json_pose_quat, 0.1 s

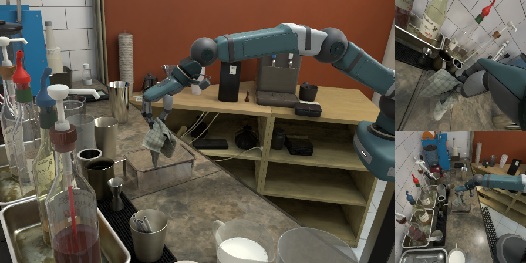R 753 297 1066, 7 2 -100, 93 36 8, 0, tips 21 41 124, 22 56 127, 7 48 124. Camera 501 1145 1445, 14 -90 -41, -98 -18 5
{"arm": {"position": [0.753, 0.297, 1.066], "rotation": [0.023, 0.564, 0.825, 0.030], "gripper": 0.000, "thumb": [0.021, 0.041, 0.124], "index": [0.022, 0.056, 0.127], "middle": [0.007, 0.048, 0.124]}}

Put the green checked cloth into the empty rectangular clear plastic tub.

{"arm": {"position": [0.755, 0.297, 1.026], "thumb": [0.021, 0.080, 0.101], "index": [0.019, 0.023, 0.110], "middle": [0.005, 0.038, 0.118]}}
